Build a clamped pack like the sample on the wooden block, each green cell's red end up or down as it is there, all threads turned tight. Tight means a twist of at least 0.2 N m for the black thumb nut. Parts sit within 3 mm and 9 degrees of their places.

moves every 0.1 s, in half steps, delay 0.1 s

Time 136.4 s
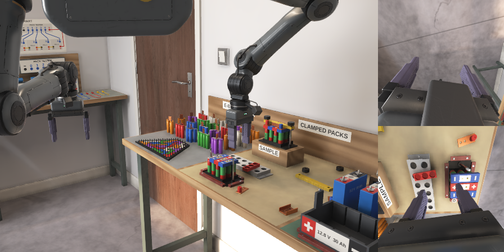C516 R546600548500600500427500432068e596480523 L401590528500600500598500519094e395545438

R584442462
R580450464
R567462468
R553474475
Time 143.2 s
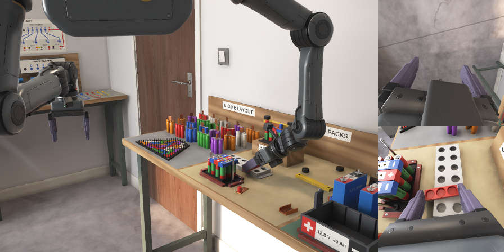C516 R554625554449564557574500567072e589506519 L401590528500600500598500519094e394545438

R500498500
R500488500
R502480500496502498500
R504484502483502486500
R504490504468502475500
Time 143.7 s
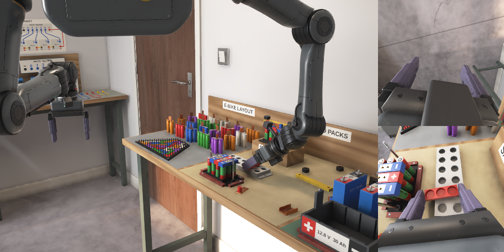C516 R554623554451567555575500566072e592499520 L401590527500600500598500519094e395545438

R504494504457502466500
R504496500450504461500
R504496498446504459500
R506498501444502458500
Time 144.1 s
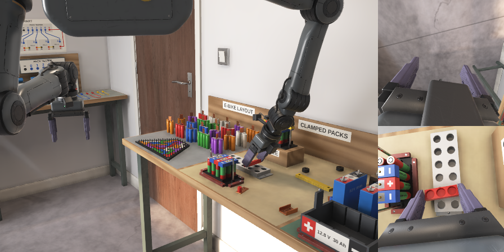C516 R555622555473592530577502564072e596486523 L401590527500600500598500519094e394545438

R506502501444504456500e464512577
R508504501442504452500
R511504507441504450500e405548625
R512506503440504452500e375558630
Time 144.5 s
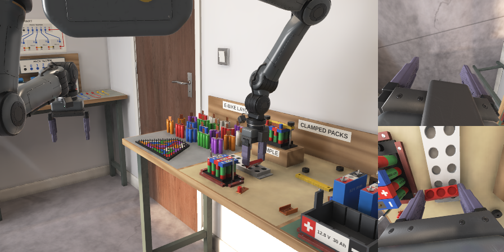C516 R557622554506599488579503561072e583492543 L401590528500600500598500519094e394545438

R508506505444504454500
R506508503452504459500
R502508500463504468500
R498506500481502484500
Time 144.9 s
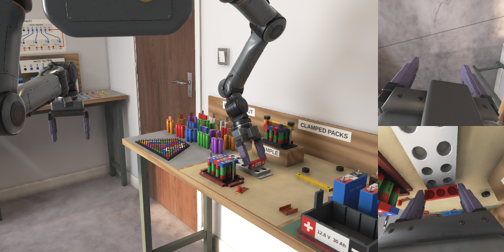C516 R559623555534580451581501558072e555506560 L401589528500600500598500519094e394545438

hold
R502500498500500498500
hold
hold
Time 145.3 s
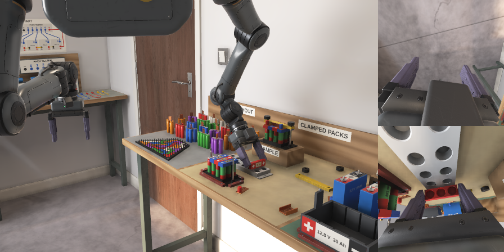C516 R559624555537576447582500558072e552507561 L401590528500600500598500519094e395545438

hold
R500508500
R500514500
R500510498
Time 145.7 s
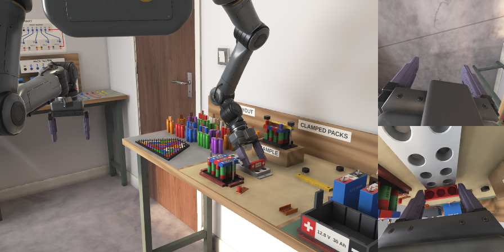C516 R559625555537576447582500558072e551508561 L401590528500600500598500519094e395545438

R502506500500500500515
hold
R500506498502500502500
hold
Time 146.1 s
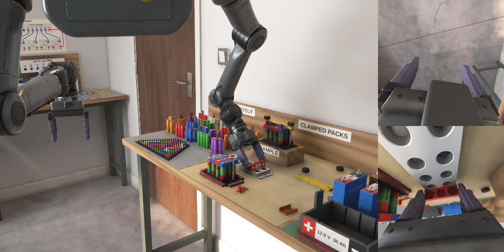C516 R559625555538576447582500558072e550509561 L401590528500600500598500519094e395545438

hold
hold
R502496502
R500476500
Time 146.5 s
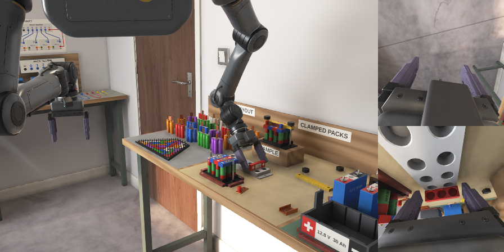C516 R559626555537577448582500558087e551508561 L401590528500600500598500519094e395545438

R500456500502500502500
R502466500515500512500
R502486500532500521500
R502496496545500533500
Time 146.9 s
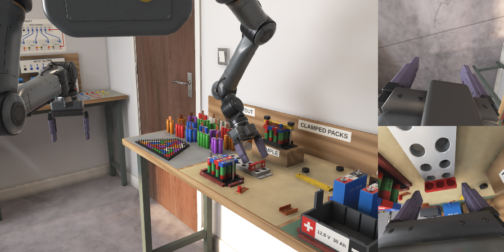C516 R559619555532583455582500558087e566498557 L401589528500600500598500519094e395545438

R500498498552500539500
R498498498556502542500
R494498499560502544500e597452369
R498498500560500542500
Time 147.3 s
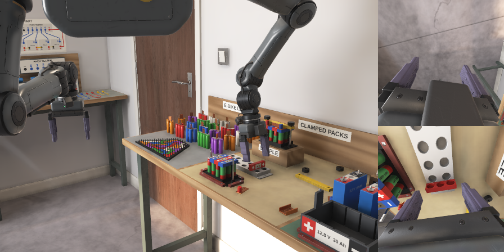C516 R558619555505600492582501557087e591486532 L401589528500600500598500519094e395545438

R504496500558500540500e545474406
R502496504556500540500
R504500502557500538500e508522459
R504500502559500538500
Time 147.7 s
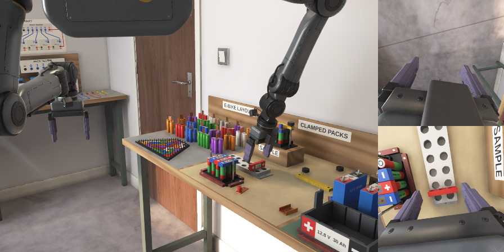C516 R558618555477591533582500557087e597484518 L401590527500600500598500519094e395545438

R504502498562500542500
R503502494560500540500
R498502498555498537500
R494504495545498533500
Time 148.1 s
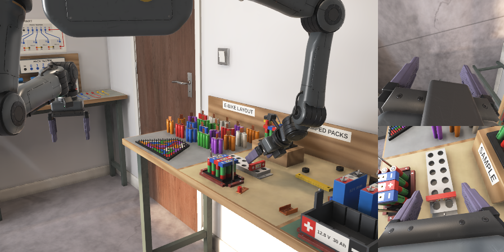C516 R559618556454559567582500557087e590507513 L401590528500600500598500519094e394545438

R495504493530500521500
R497502494
R500500498504500502500
hold
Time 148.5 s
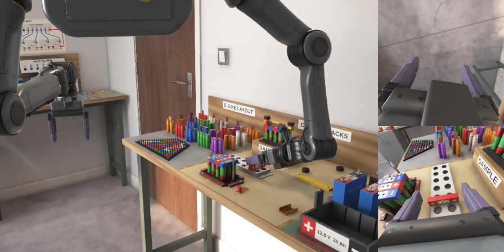C516 R559618555448540575582500557087e584519507 L401589527500600500598500519094e395545438

hold
hold
hold
R500514498
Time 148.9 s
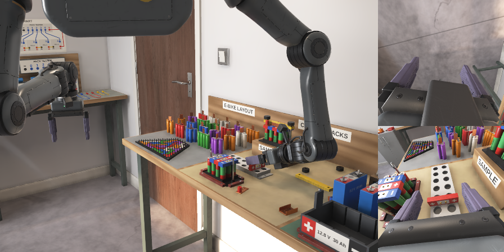C516 R559618555447539576582500557087e584519506 L401590528500600500598500519094e395545438

R500528498e482526478
R498530500e478528474
R502526500500500498476e478526480
R502514500
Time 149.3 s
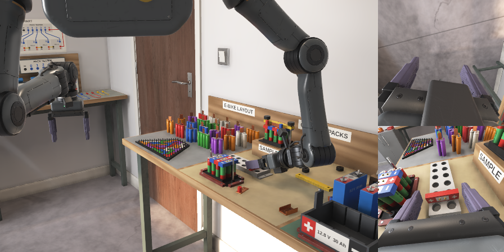C516 R559623555447539575582500557087e579525502 L401589527500600500598500519094e394545438

hold
R502500500
hold
hold
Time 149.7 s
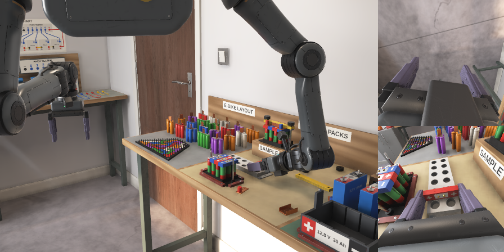C516 R559625555447539575582500557072e579526501 L401590528500600500598500519094e395545438

R500498500
R500486500
R498472502498500500500e537458510
R489466505491500493500
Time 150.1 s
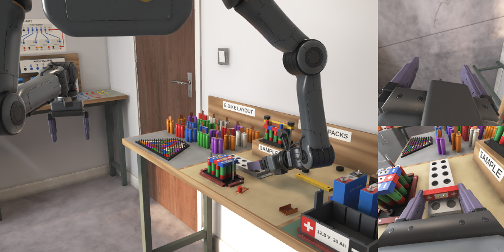C516 R559622555448540575582500557072e583521503 L401590528500600500598500519094e395545438

R480466504481500486500
R474466501475498484500
R466464499468498479500
R458460498462500476500
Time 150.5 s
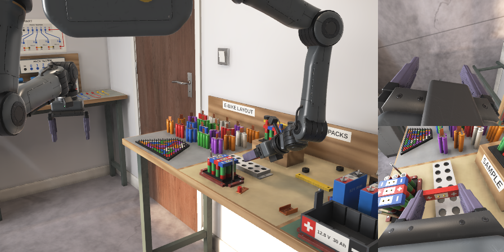C516 R553614555455560566582499557072e595499512 L401590527500600500598500519094e395545438

R452460499456500474500
R446470497451498469500
R444480497451498467500
R450490497455500469500
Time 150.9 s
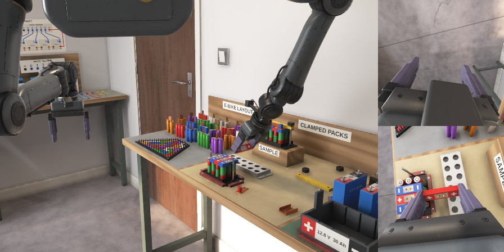C516 R542607555472587540582500557072e599481515 L401590528500600500598500519094e394545438

R454496498457500472500
R458502498459500472500
R458504500459500472500e457562574
R456506500459502472500e436568598
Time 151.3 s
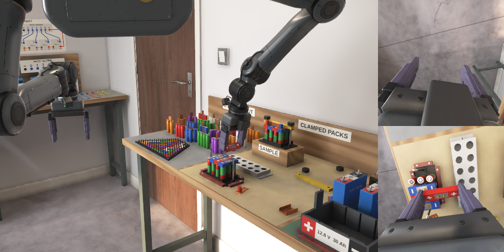C516 R533607553492599510581501558072e594489525 L401589527500600500598500519094e394545438

R456506502457502470500e410572616
R454510500453500467500
R456510500457500468500
R458512500465502472500e385544585
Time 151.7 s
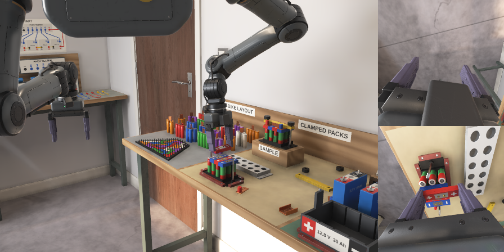C516 R524609553515596478581500558072e572504548 L401589528500600500598500519094e394545438

R472516499476502482500e414520560
R488522501e455508528
R498520498e485504509
hold
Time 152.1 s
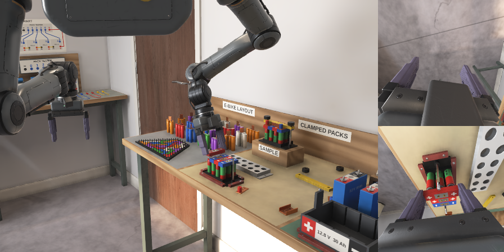C516 R521613553523592468582500558072e560507556 L401590527500600500598500519094e394545438

hold
hold
hold
R500506500
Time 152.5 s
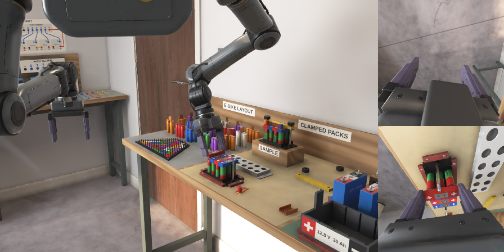C516 R521613553523592468582500558072e560507556 L401590528500600500598500519094e395545438

R500510500e493498505
R500512498e491494509
R500510500e493494507
R500510500e493498507
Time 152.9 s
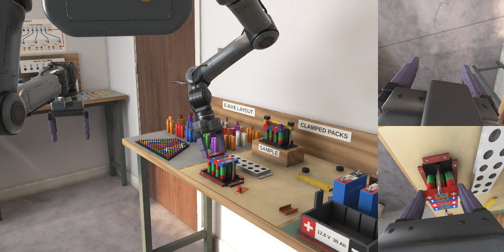C516 R521615553523592468582500558072e559506557 L401589528500600500598500519094e395545438

R500510500e493498507
R500506500
hold
hold
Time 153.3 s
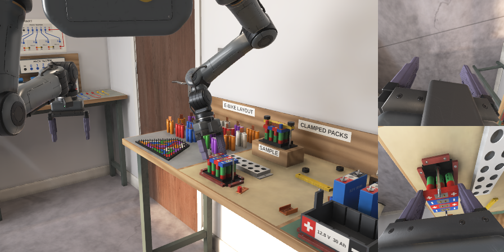C516 R521616553523592468582500558072e558506558 L401590528500600500598500519094e395545438

R500504500500500500510
R500504500500500500507
hold
hold
hold
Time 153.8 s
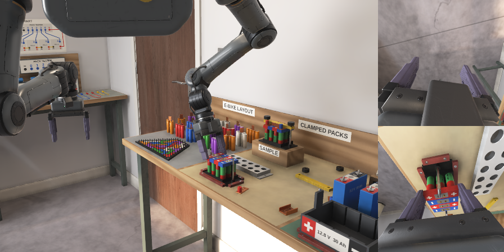C516 R521616553523592468582500558078e558506559 L401590528500600500598500519094e394545438

hold
R500492500
R500478500e505476511
R511462495502500500460e515454515
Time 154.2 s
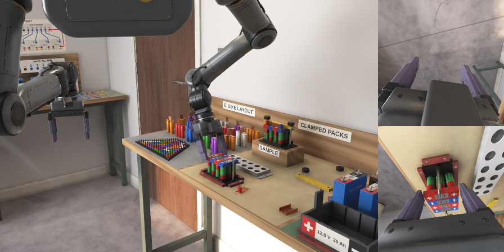C516 R521615553523592468582500558079e558504559 L401590527500600500598500519094e395545438

R526444484500500500460e534444505
R552440465500500500460e560448482
R577448447
R595462435500498500500
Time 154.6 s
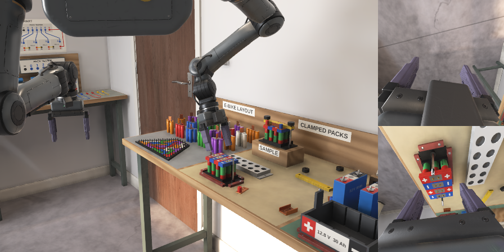C516 R529603548523592469582500558078e571492555 L401590528500600500598500519094e395545438

R599474431498498500460
R599492431498498500471
R599510431500498500500
R601524430500498500500
